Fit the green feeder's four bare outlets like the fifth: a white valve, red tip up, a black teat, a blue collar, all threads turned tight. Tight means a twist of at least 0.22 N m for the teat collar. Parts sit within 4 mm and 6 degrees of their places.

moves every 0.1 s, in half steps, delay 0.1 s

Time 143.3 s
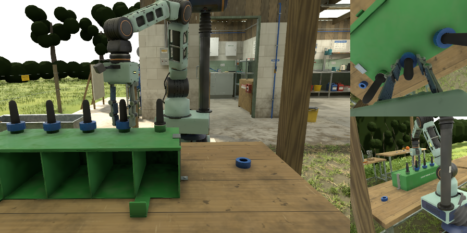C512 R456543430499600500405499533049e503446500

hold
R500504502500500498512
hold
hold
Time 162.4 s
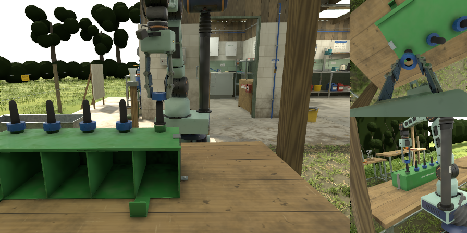C512 R486522430499600501403499525049e496441516

R500570500
R500558500
R500542500
R500528500
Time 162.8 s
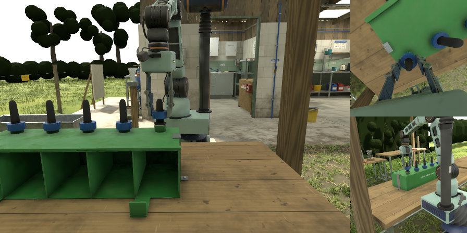C512 R486537430499600501403499525049e496441513

R498520500
R498516500
hold
R500502500
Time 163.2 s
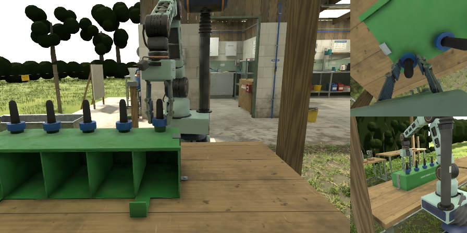C512 R485542430499600501403499525049e495442512

hold
hold
R500504500
R500506500500508500500
R500506500500550500500
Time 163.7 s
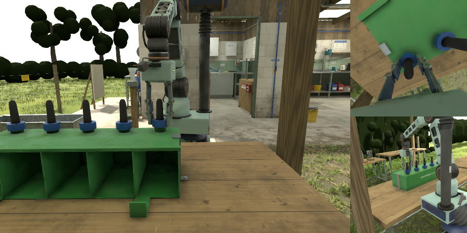C512 R485543430499600501403499525049e495442512

R500504500500594500500
R500504500500614500500
R500504500500618500500
R500504500500620500500
